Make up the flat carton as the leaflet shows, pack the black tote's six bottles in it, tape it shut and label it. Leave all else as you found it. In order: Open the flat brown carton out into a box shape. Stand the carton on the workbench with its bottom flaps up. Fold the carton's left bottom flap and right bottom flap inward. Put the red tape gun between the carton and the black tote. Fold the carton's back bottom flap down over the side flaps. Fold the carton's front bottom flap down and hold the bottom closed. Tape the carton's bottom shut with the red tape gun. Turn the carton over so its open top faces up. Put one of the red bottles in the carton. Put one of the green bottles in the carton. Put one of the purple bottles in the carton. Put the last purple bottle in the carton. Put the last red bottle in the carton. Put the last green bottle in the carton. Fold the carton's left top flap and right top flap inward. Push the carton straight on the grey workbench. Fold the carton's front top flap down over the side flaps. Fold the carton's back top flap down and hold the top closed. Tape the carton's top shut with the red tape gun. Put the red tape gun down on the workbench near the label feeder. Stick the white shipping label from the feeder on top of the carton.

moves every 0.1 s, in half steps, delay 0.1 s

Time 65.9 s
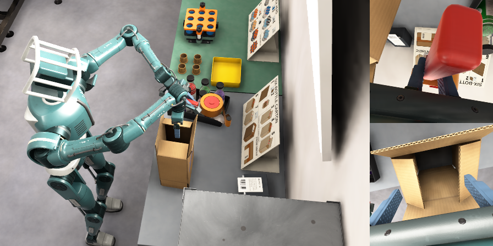C554 R485870516500600500490500400110e427831471 L504898561566571475536500593022e425851636

L498608498
L498606498
L498608498
L500604498498500498500
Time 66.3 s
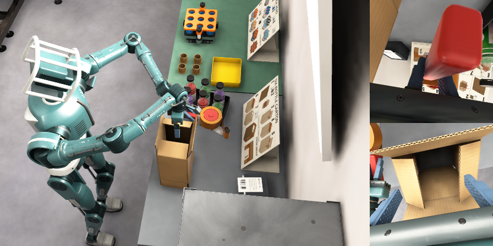C554 R485870516500600500490500400110e427831471 L503923560566571475536500593022e427863634

L498606498
L498602500
L500590500
L500574500
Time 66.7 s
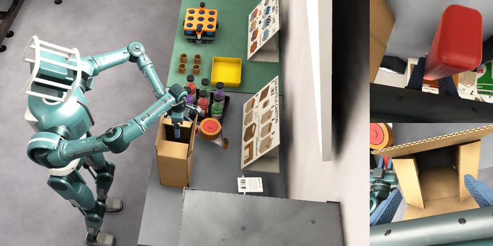C554 R485870516500600500491500400110e427831471 L503948560566571474536500593022e428875630

L500556498
L500546500
L500538500
L500534500500500500530
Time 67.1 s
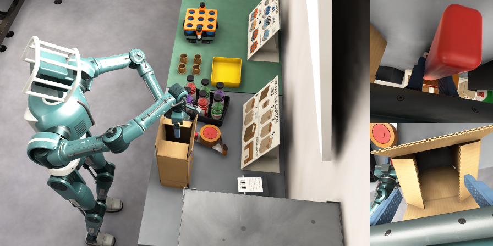C554 R485870516500600500491500400110e427831471 L503957560566571474536500593022e428882627

L500520500
hold
hold
hold
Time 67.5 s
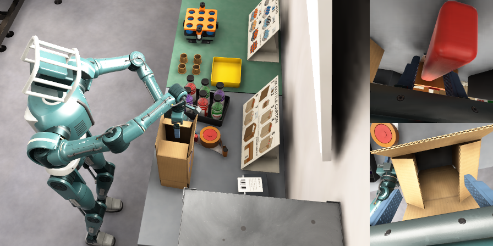C554 R485870516500600500491500400110e427831471 L503960560566571474536500593052e428884626

hold
hold
hold
R499492487500504500500 L482482506
R497486477500508500500 L464460513500498502460
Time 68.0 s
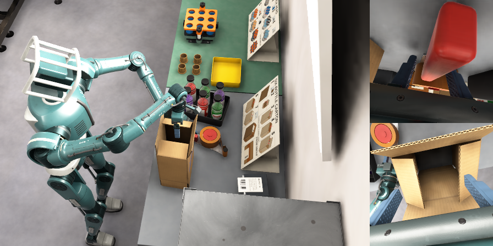C554 R485870515500600500489500401110e427831470 L502959560566571474536500593052e427883628

R498488483 L457436517494488507460
L461422518491474514460
L479426512485460523460
L497434503481448531500
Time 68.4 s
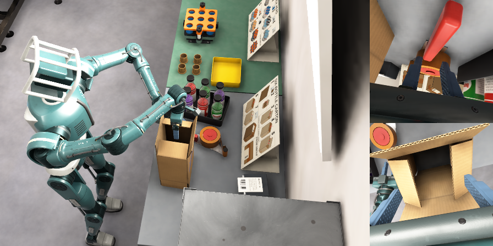C554 R485868513500600500487500401110e427830468 L494944564563575481519510598023e424875635

R500502498 L504440499478442534500
L502442498478442536500
L500448500478442534500
L500448500478442534500
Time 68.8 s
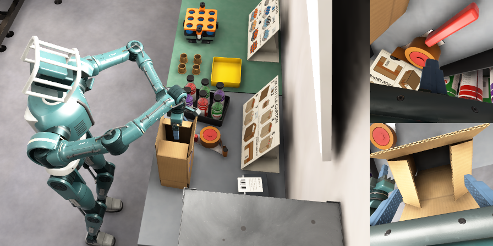C554 R485868513500600500487500401110e427830468 L495931564548587491471525592000e428870631

L498452498480444534500
L497454495480444534500e520480474
L495454493478444532500e517478477
L495454493478442532500
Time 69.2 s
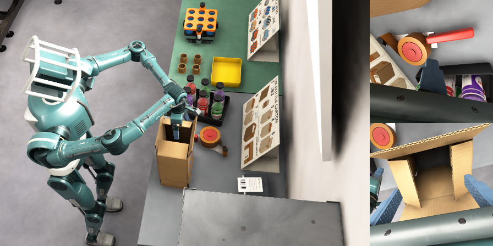C554 R485868513500600500487500401110e427830468 L494920563527596492429526566000e432866626

L495454493478442532500
L496456489478444534500
L497456487478444532500
L497454485478444532500
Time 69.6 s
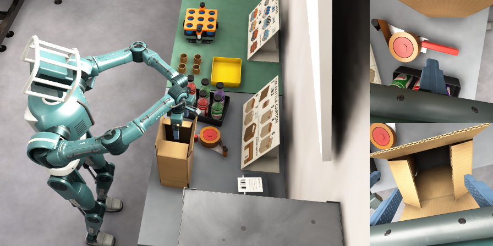C554 R485868513500600500487500401110e427830468 L493911560508598483404512525000e435863622

L498452483478442534500
L498452481478442534500
L500450480478444532500e507484489
L502448480478444532500
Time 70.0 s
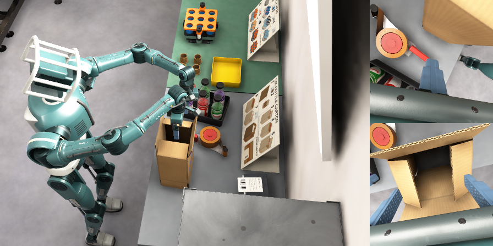C554 R485868513500600500487500401110e427830468 L493900556494594467402487482000e437861619

L503446476478444532500
L503448476478444532500
L508444475478442532500
L510442476478442534500
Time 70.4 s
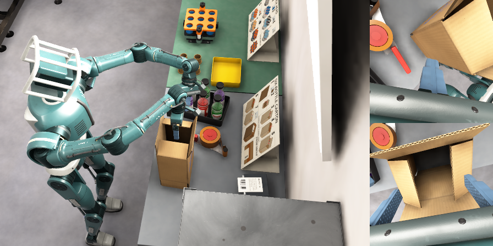C554 R485868513500600500487500401110e427830468 L494888551490585448425460448000e437860618

L510440476478444534500
L510440474478444532500e495490511
L512440476478444532500e491486514
L509442477479446530500
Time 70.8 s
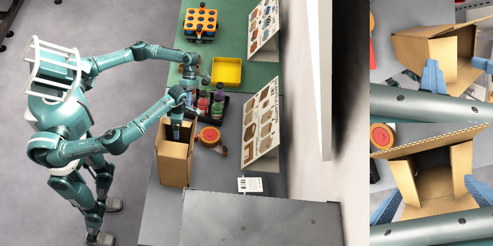C554 R485868513500600500487500401110e427830468 L496874545496573432465435432000e436857619

L508452481482456525500
L507464487488470518500
L504482493494484509500
hold
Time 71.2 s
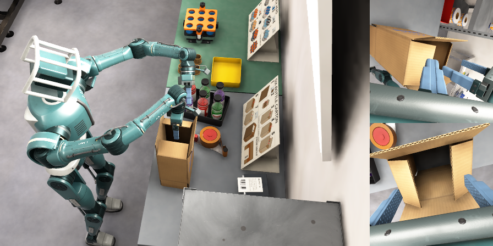C554 R485868513500600500487500401110e427830468 L497866542504566425491426434000e436856621

hold
hold
hold
R481512504 L522504482498496498500
R461524508 L546508461499494494500
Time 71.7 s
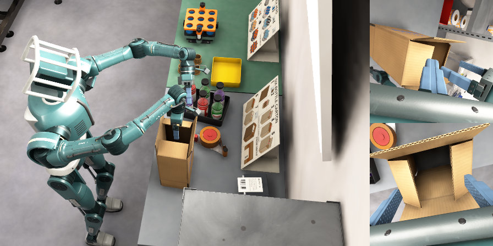C554 R483869514500600500487500401110e427830466 L499867541506566425491425434000e436856620

R449534507 L561510446500492492500
R447540507 L564512445498490489500
R462546506e499508469 L543520463499492494500
R481550504 L520528482499496496500
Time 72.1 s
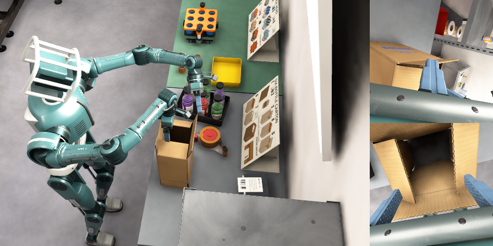C554 R473878515501600500487500401110e426832457 L511870531513565425491426434000e441856607

R493552503 L508534494
R500554502 L501536496500498500500
R500554498 L497534497
R500554498 L494532499
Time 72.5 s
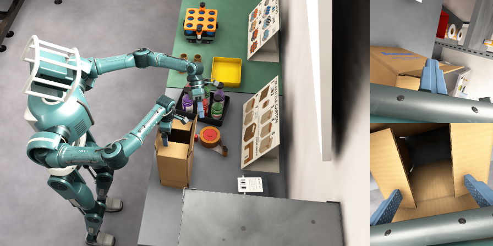C554 R472888515501600501487501401110e427837455 L511877529514565425491426434000e441860608

R500542500 L474516505501506504500e494506519
R500524500 L453496510502512511500e490494526
L437494508502518517500e494496519
L433500507502522519500e497502512
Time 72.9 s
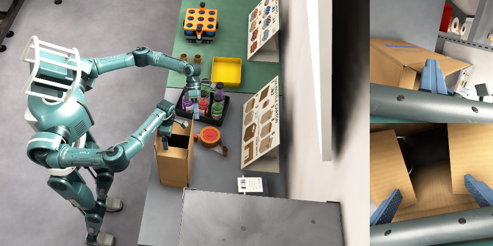C554 R472893515500600500487500401110e428839455 L502879531504566425492426434000e439861612

L439516507502518517500e492514517
L446530504501512513500e488520524
L455540500500508508500e488522524
L466544496501506504500
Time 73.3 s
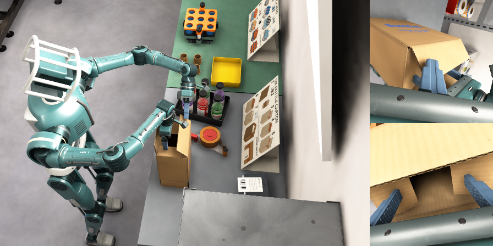C554 R472893515500600500487500401110e428839455 L491883533492567426492426434000e437864617

L479542493
L488536491
L494524490
hold
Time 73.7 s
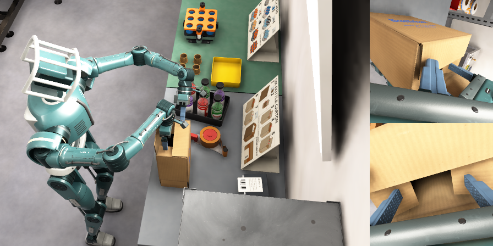C554 R472893515500600500487500401110e428839455 L489889532491567426491426434000e436867619

hold
R504478499500498500500 L497510493
R502448498500496500500e493472505
R498416500500494498500e487454505
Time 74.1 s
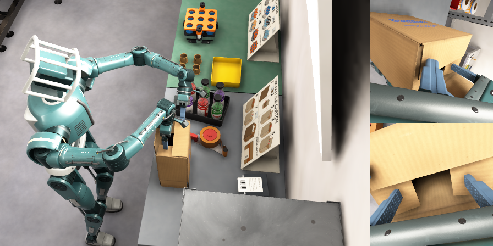C554 R472888515500600500489500401110e427836455 L489889532491567426491426434000e436867619

R494402501500494498460e484452507
R491406504500492490460e482454500
R490426508501492478460e477456485
R487458511501492457460
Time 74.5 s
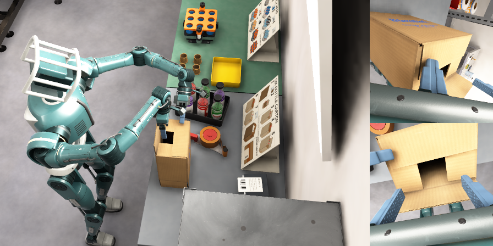C554 R470868516513599501495501400087e423826455 L489889532491567426491425434000e436867619

R484478517501492439460
R481488520503490431460
R481488520503490431460
R479492522503490431460
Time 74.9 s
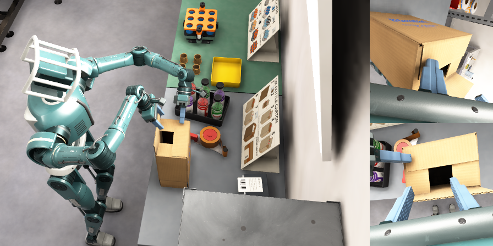C554 R466865520555584504502503400055e416819446 L489889532491567426491425434000e436867619

R476498523504490429460
R476504523503490431460e496482520
R476506523503490431463e507488541
R477508521503492439500e519500553
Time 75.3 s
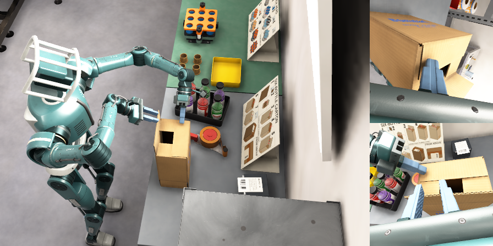C554 R460866525589545510511501401019e415815449 L488889532491567426491425434000e436867619

R482512518503494451500e524512557
R499528512503494468500e525522543
R520540504501496486500
R540534497
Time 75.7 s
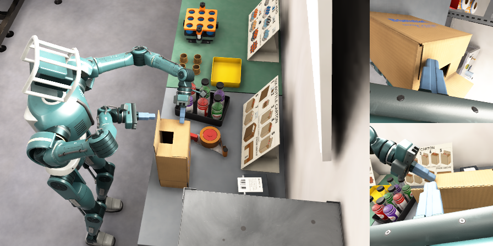C554 R460872528597521515515500401000e420819458 L488889532491567426491425434000e436867619

R550524495
R557524494500502500500e508518494
R561530495e509518496
R561538495e513526497
